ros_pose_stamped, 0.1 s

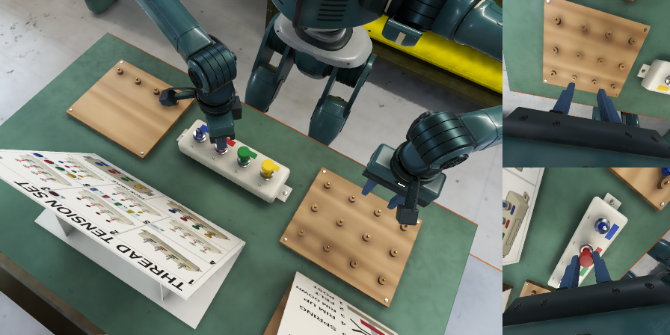R 451 -11 101, 0 0 -100, -71 -70 0, 25. L 406 329 129, -1 0 -100, 1 -100 0, 42. Base. Camera 733 225 706, -38 -21 -90, -53 85 3
right_pose: {position: {x: 0.4510, y: -0.0109, z: 0.1006}, orientation: {x: 0.922, y: -0.386, z: 0.001, w: 0.001}}
right_gripper: {position: 0.0247}
left_pose: {position: {x: 0.4059, y: 0.3287, z: 0.1292}, orientation: {x: 1.000, y: 0.004, z: -0.003, w: 0.002}}
left_gripper: {position: 0.0424}
base: {forward: 0.0000, left: 0.0000, turn_left: 0.000}

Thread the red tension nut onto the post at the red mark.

right_pose: {position: {x: 0.4510, y: -0.0109, z: 0.0996}, orientation: {x: 0.802, y: -0.597, z: 0.000, w: 0.002}}
right_gripper: {position: 0.0161}
left_pose: {position: {x: 0.4063, y: 0.3287, z: 0.1295}, orientation: {x: 1.000, y: 0.004, z: -0.004, w: 0.003}}
base: {forward: -0.0002, left: -0.0001, turn_left: 0.000}
